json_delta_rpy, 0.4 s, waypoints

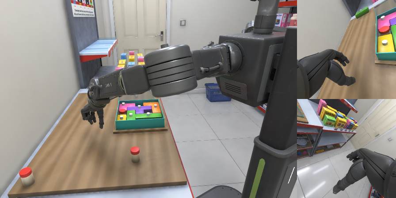R 417 -336 242, 0 0 -100, 100 0 0, 81, tips 13 -10 103, 18 89 104, 3 90 105, -11 90 102, -24 88 86. L 296 570 109, 1 -2 -100, -95 -32 0, 43, tips 12 -12 105, 20 -67 105, 5 -67 105, -8 -34 56, -18 -33 50. Base. Camera -367 704 490, 80 -45 -40, -49 -87 -2

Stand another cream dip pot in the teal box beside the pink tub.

{"right": {"position": {"x": 0.1, "y": -0.1, "z": 0.0}, "thumb": {"thumb_x": -0.1, "thumb_y": 0.1, "thumb_z": 0.0}}, "left": {"position": {"x": -39.6, "y": 108.8, "z": -0.1}, "rotation": {"roll": 0.7, "pitch": 0.1, "yaw": 32.7}, "grip": 0.52, "thumb": {"thumb_x": 0.1, "thumb_y": -0.6, "thumb_z": -0.2}, "index": {"index_x": 0.0, "index_y": -0.2, "index_z": 0.0}, "middle": {"middle_x": 0.0, "middle_y": 0.4, "middle_z": -0.2}, "ring": {"ring_x": 0.0, "ring_y": -0.3, "ring_z": -0.2}, "little": {"little_x": 0.2, "little_y": 0.0, "little_z": 0.1}}, "base": {"forward": -0.1, "left": 0.0, "turn_left": 0.0}}
